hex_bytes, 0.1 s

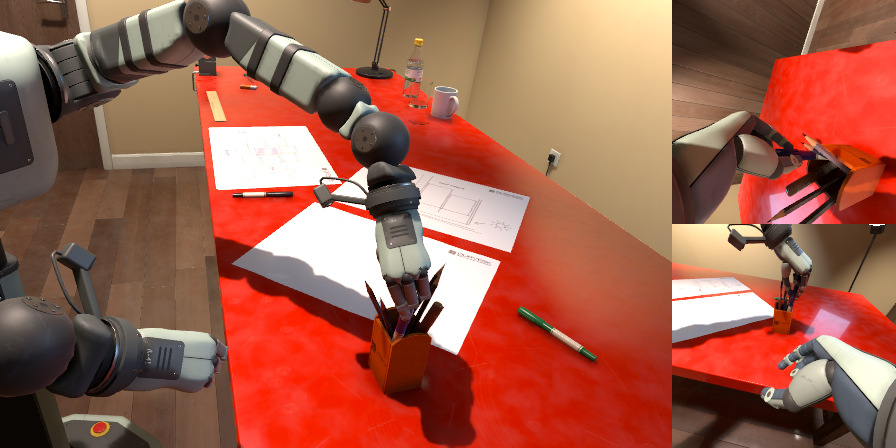R -126 407 400, -7 77 64, 100 5 5, 19, tips 13 17 104, 12 61 105, 6 36 62, -8 34 56. L 111 382 473, 29 96 3, -4 -2 100, 2, tips 13 -28 105, 13 -50 105, 5 -37 56, -8 -35 49. Camera 525, 4 50 87, 100 -7 0

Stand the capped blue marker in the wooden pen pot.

800800800800800800C2580080080080080080080080080080080080080D7FC8217EF810807FF6800800800800800800800800800800800800
